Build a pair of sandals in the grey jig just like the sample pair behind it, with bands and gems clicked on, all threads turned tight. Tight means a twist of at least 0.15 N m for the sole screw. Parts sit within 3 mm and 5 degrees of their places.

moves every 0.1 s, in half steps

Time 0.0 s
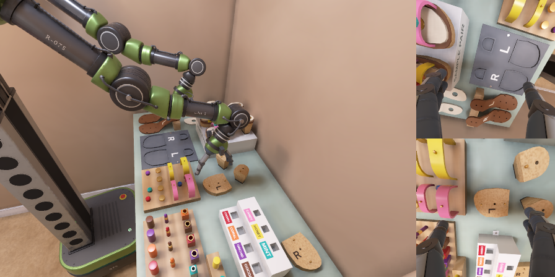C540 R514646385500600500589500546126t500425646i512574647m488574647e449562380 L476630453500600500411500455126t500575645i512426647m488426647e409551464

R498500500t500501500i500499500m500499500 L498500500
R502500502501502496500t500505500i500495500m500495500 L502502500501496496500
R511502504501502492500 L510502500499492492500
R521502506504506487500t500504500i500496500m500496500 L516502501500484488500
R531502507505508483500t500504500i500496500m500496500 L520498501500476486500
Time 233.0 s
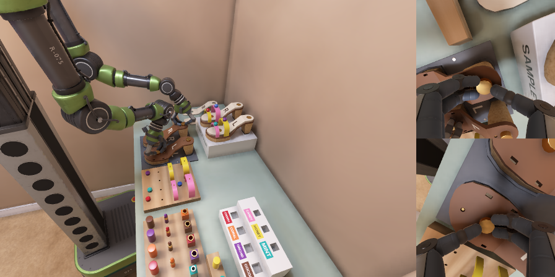C540 R445672426500600500555500584013t500487625i512517631m488517631e414581374 L474659470500600500599500485015t500516627i512483630m488484630e373581464

Rt500510496i500489494 Lt500490495i500510495m500509496
Rt500508498i500488494m500487493
R500506502500514498500i500488493 L498504500500512500500
R498506502502546498500 L498504500500544500500
R498506502502580498500 L498504500500580500500
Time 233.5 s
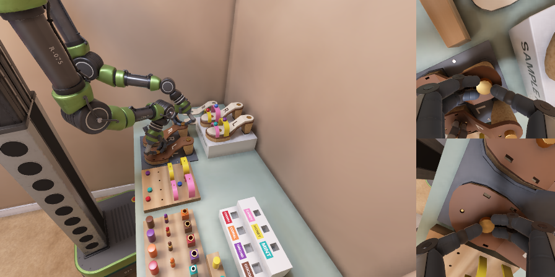C540 R445672427500600500564500576013t500487625i512517631m488517631e414581374 L473659469500600500597500474015t500516628i512483630m488484630e374580464

R498506502502610500500 L498504500500610500500t500488493i500512494m500511495
R498506502500630500500 L498504500500628500500
R500506502500640500500 L498502500500638500500t500488494
R499506504500646500500 L498502498498644500500
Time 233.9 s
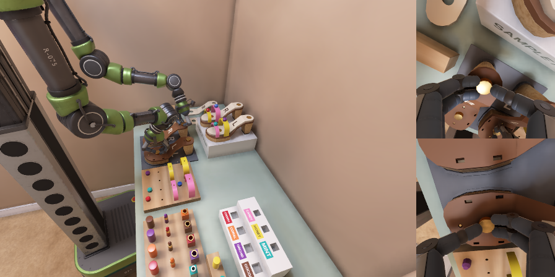C540 R445672427501600500598499519013t500486625i512516631m488516631e413582370 L473659469499600502559502419015t500515627i512483630m488484630e381579467

R499506504502646500500 L498502498498646500500
R500506502502648500500t500507498i500488492m500487491 L498502500498646500500
R500506502502648500500 L498502500498646502500
R500506502502648500500 L498502500498646502500
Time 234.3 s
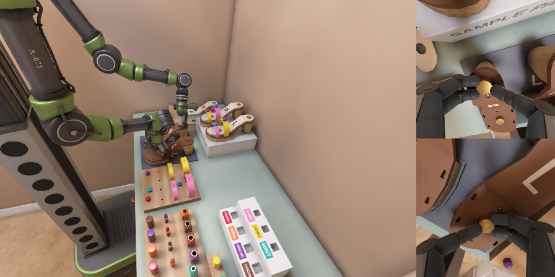C540 R445672427501600500582499443013t500486625i512517631m488516631e405582362 L473659470501600502483502402015t500515627i512483630m488484630e394574470

R502506502502646500500 L498502500497646504500
R502506502502646500500t500507500i500487492 L498502500499644504500
R502506502502638500500 L498502500499636504500
R502506500502626500500 L498502500500626502500
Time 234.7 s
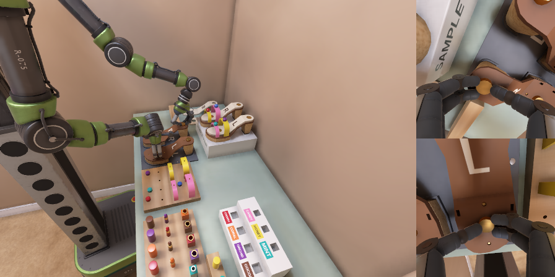C540 R445672427500600499518499402013t500487626i512516631m488516631e397580353 L473659470501600501419501441015t500515627i512483630m488484630e409566470

R502506500502608500500t500505499i500491494m500490494 L498502498500610502500t500492496i500509495m500508496
R502504502502574498500t500501500i500497499m500497499 L498500498500576502500t500498499i500503499m500502499
R500504502502534498500t500499499i500501500m500501500 L498498498500534502500t500501500i500499500m500499500
R500504500500482500500t500498499i500503500m500503500 L498498498500480502500t500502500i500498500m500498500
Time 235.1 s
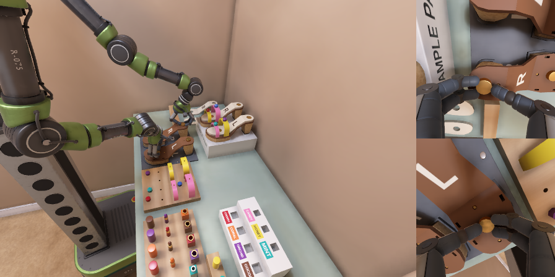C540 R445672427500600500481500402014t500486625i512517631m488517631e396579348 L473659470501600500403501476017t500517628i512482631m488483630e413563467

R498502500500440500500t500496500i500504500m500504500 L498498498500438502500t500503500i500497500m500496500
R498502502500406500500t500495501i500505500m500505500 L500500500500404500500t500503500i500497500
R496502501502382500500m500503500 L498500500500382500500t500503500m500497500
R498502502502368500500t500497501i500502500 L498502500500368500500t500502501i500498500
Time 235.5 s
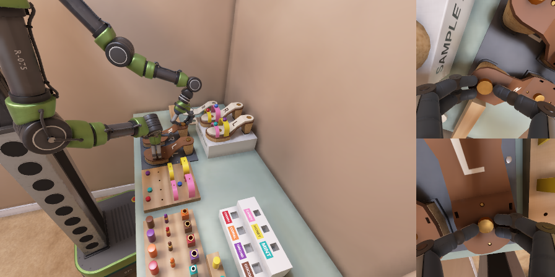C540 R445672427500600499531499405023t500481626i512522631m488521631e397580352 L473658470500600501427501432024t500520628i512479631m488479630e410566470

R498500502502360500500 L498500498498360500500t500502501
R498500502502356500500 L498502498498358500500t500502501m500499500
R498500500500356502500t500500501m500501500 L498502498498356498500t500502501
R498500500500356502500t500498502 L498502498498356498500
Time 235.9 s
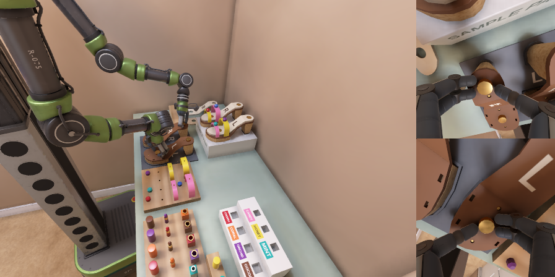C540 R445672427501600501589500455025t500480627i512522631m488522631e404582361 L473658469500600501497501400027t500522629i512478631m488478631e396573470

R498500498498356502500t500498502 L498500500498356498500
R498500498498356500500t500502503i500495500m500495500 L500502500498356498500t500496501i500505500m500505500
R498502498498356500500t500503502 L500502500498356498500
R498504498498360500500t500504501i500495500m500495500 L500504500498360498500t500495500i500505500m500505500
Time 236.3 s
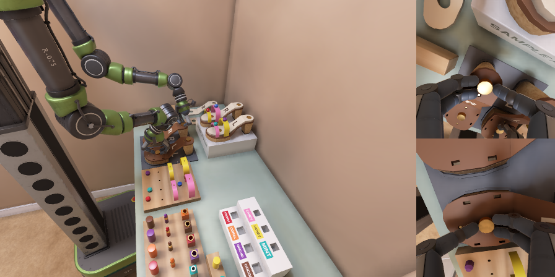C540 R445672427501600501595499532020t500481630i512518631m488518631e412582369 L473658470499600501570501428020t500519629i512482631m488482631e382579467

R498504498498368500500t500501500i500495500m500494500 L500506500500370498500i500505500m500505500
R500506498498384500500t500503498i500498499m500498499 L500506500500386498500t500497498i500502498m500502499
R500506498498446502500t500508495i500495496m500495496 L500506498500446498500t500492495i500506496m500505497
R498504500498518502500t500513492i500491494m500491494 L498506498500518498500t500487492i500510494m500509495
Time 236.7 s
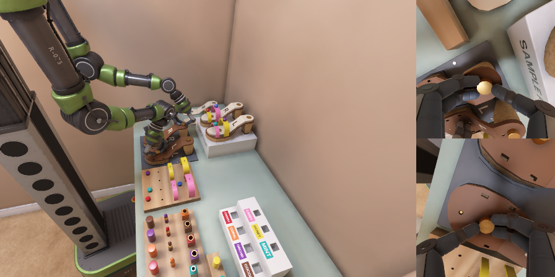C540 R445673427500600501565499576016t500483628i512517630m488517630e414581374 L474659470500600500596500473017t500517628i512483630m488484630e374580465

R498504500500580500500t500513492i500490495 L498504498500580498500t500487492m500509495
R498502500500616500500t500513493i500489495m500489495 L498504498502616500500t500487493i500512494m500510495
R498502502500634500500 L498504498500634500500
R500502502500642502500t500512494 L499504496500644500500
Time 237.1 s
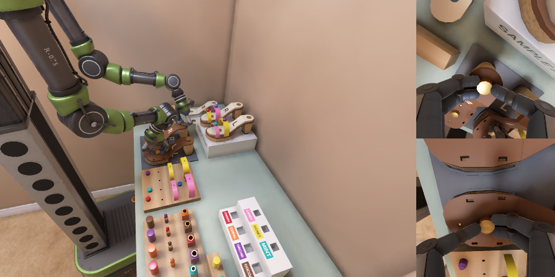C540 R445673427501600500597499526015t500485627i512517630m488517631e413582371 L473659470499600502565502424016t500516627i512483630m488484630e379579467

R500504502502644502500m500488494 L498504498498646500500t500488494
R500504502502646502500 L498504498498648500500
R500506502502646500500t500508497i500488493 L496504497496648501500
R500506500500646500500 L496504497497648504500
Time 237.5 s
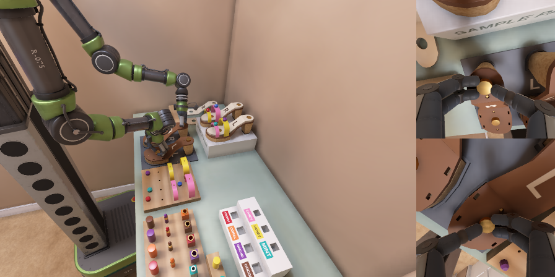C540 R445672427500600500586500449013t500487625i512517631m488517631e406582363 L473659470501600502491502400016t500516627i512483630m488484630e393574470

R502506500502646500500 L496504497497646504500
R502506500502646500500t500507498m500487492 L496502499497646504500
R502504500502640500500 L496502499497642504500
R502506500500630500500 L496502499499632504500
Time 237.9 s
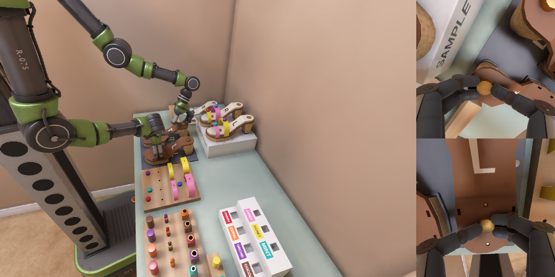C540 R445672427500600499525499403013t500487626i512516631m488517631e398581354 L473659470502600501423502436016t500516627i512483630m488484630e407567470

R500506498500618498500t500506499i500489493m500488493 L496502497499620504500t500490495i500511494
R500504500502588498500t500503499i500495497m500495497 L496500497499590504500t500495498i500505498m500505498
R500502502t500500499i500501500m500501500 L496498497t500501500i500499500m500499500
R500502500502500498500t500498500i500502500m500502500 L496498497499502504500t500502500i500498500m500498500
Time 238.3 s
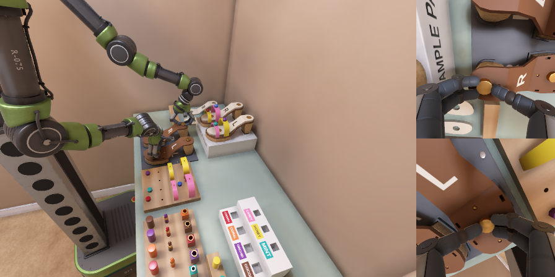C540 R445672427500600500479500402013t500486625i512517631m488517631e396580348 L473659470501600500403501477018t500517628i512482631m488483630e413563467

R498502500500452498500t500497500i500504500m500504500 L496498497500454502500t500503500i500497500m500497500
R498500502500416498500t500495501i500505500m500505500 L498500500500416502500t500503500i500497500m500497500
R496500501500390500500 L498500500500390500500
R496500501500372500500 L498500500498374500500t500502501i500498500m500498500
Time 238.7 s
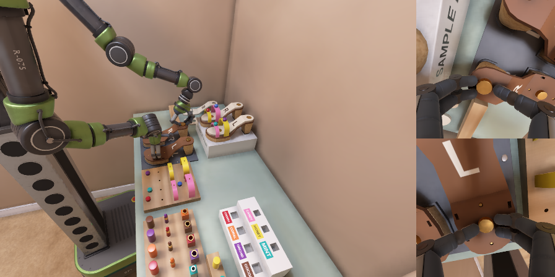C540 R445672427500600499523499403023t500482626i512521631m488522631e396580351 L473658470501600501422501437024t500520628i512479631m488480630e410565469

R498500502502362500500 L500500498498364500500t500502501m500498500
R498500502502356500500 L498502498498358500500t500502501
R498500500502356502500t500498502 L498502498498356500500t500502501
R498500500500356502500t500497503 L498502498498356500500
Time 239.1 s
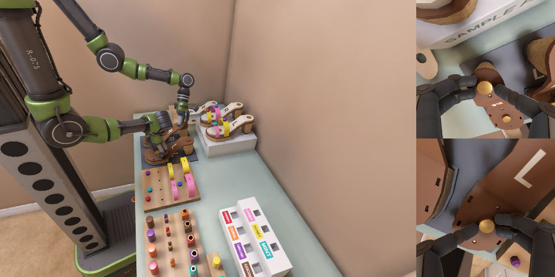C540 R445672427501600501585500448025t500481627i512522631m488522631e403582360 L473658469500600501489501401027t500522629i512478631m488478630e398572471

R498502498498356500500t500496503 L498500500498356498500
R498502498498356500500 L500502500498356498500
R499502496498356500500 L498502500498356498500
R498502498498358502500t500504501i500496500m500495500 L500504500498358498500t500497501i500504500m500504500
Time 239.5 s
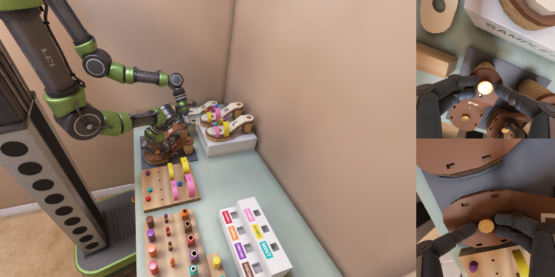C540 R445672427501600501597499524027t500478629i512522631m488522631e411582368 L473658470499600501563501423027t500522629i512478631m488478630e383578468

R498504498498366502500t500505500i500495500 L500504500500366498500t500496500i500505500m500505500
R500504498498374500500t500505500i500495500m500494500 L500506500500374498500t500496500i500505500m500505500
R500504498498400500500i500495500m500494500 L500506500500400498500t500500501i500505500m500505500
R500504498498436500500t500502499i500498499m500498499 L500506498501436496500t500499500i500501500m500501500
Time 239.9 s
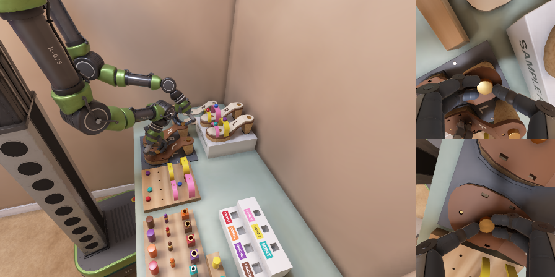C540 R445672427500600501562499579017t500482629i512517631m488516631e414581373 L474659470499600500598500478018t500519629i512483631m488484631e374580465

Rt500507496i500495497m500495497 Lt500495497i500503498m500503498
Rt500513491i500490494m500492494 Lt500489494i500508495m500506496
Rt500513491i500489494m500491494 Lt500487492i500511494m500509495
Rt500513493i500488494m500490494
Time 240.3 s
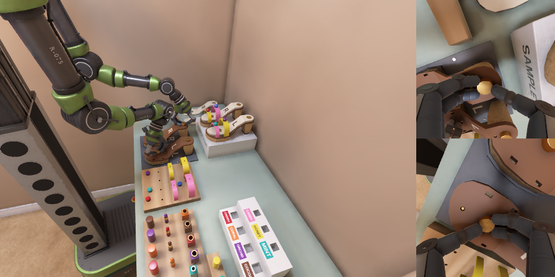C540 R445672426500600500555500583013t500487625i512518631m488516630e414581374 L474659470501600500599499486016t500516627i512483630m488484630e373581464

R498504502500506500500t500509497i500487493m500489494 Li500512494m500510495
R498506502500532500500 Lt500489495
R498508502500564500500i500486492m500488493 Lt500492498i500513493m500511494
R498508502502588500500t500510496i500485492
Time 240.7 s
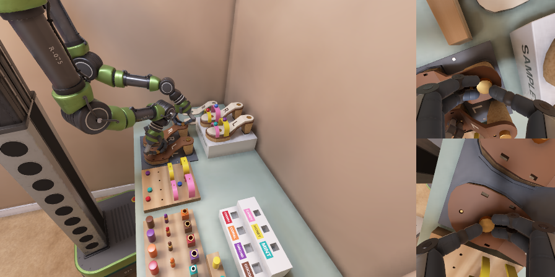C540 R445672426500600500570500572013t500487625i512518631m488516631e414581374 L474658470501600500599499486013t500513625i512483631m488484630e373581464

R498508502502600500500
R498508502502606500500i500485491m500487493
R497508504500608500500
R499508504500608500500t500511495i500484490m500486492
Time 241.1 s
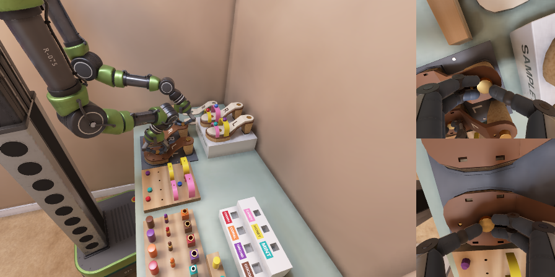C540 R445672427500600500597500524013t500487626i512517631m488516630e413582370 L474658470501600501599499486013t500514626i512483631m488484630e373581464

R499510504500604500500 Lt500493498i500514492
R500502500500484500500 L500502500500500500500
Rt500512494i500483489m500484490
hold
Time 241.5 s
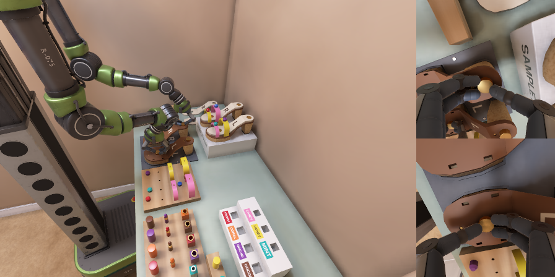C540 R445672427500600500598500519013t500486626i512516630m488516631e412582369 L474658470502600500599498486013t500514626i512483631m488485630e373581464

Rt500514493
hold
R498506498500506500500i500483489m500483489
R500506500500536500500
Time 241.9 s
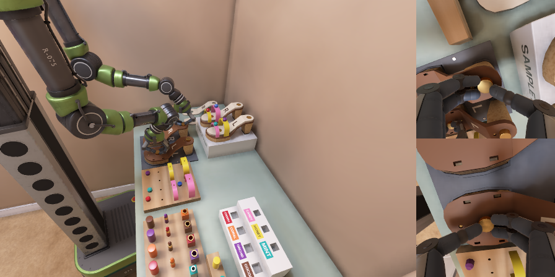C540 R445672427500600500598500522013t500486626i512516630m488516631e412582370 L474658470502600500599498486013t500514627i512484631m488485630e372581464

R500506500500560500500t500515492i500482488m500482488
R500506500500558500500
hold
R498508500t500517490i500481487m500482487
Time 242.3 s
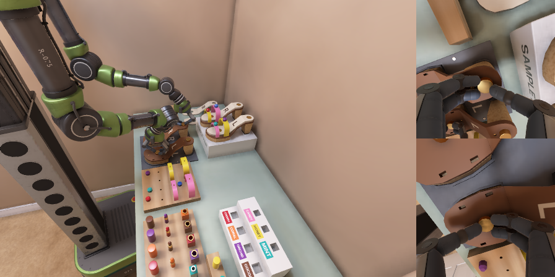C540 R445672427499600500600501496013t500486626i512516630m488516631e411582367 L474658470502600500599498486013t500514627i512484631m488485630e372581464

hold
Lt500493498i500514491
Rt500518490i500480486m500480486
L500506500500520502500t500486492i500519486m500516489
L500508500502552502500t500482489i500521485m500518488
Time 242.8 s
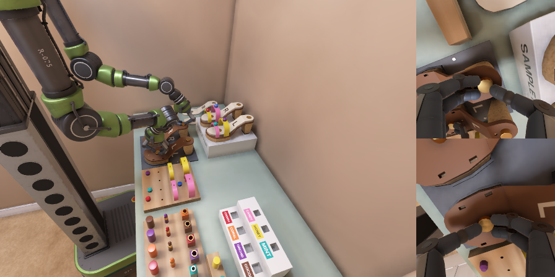C540 R445672427499600500600501495013t500486626i512516630m488516631e410582367 L474658469502600500598499482013t500514627i512484630m488486630e373581464

Rt500519489i500479485m500479485 L500508500502580502500t500481488i500522485m500519488
L500510500502598500500t500480487i500523484
L500510500500604500500m500520487
L500510500500606500500
